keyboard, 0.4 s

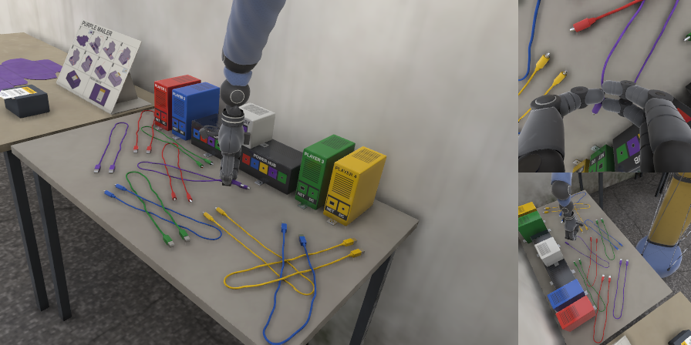R -22 622 1028, 0 100 0, 4 0 100, 0, tips 0 -12 158, 15 5 160, -15 7 159. Base. Camera 673, 5 50 87, 99 -11 0

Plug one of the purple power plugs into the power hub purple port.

> d11 r19 s9 i1 q20 l1 thumb 0 2 -1 index 0 -1 0 middle 0 -1 0
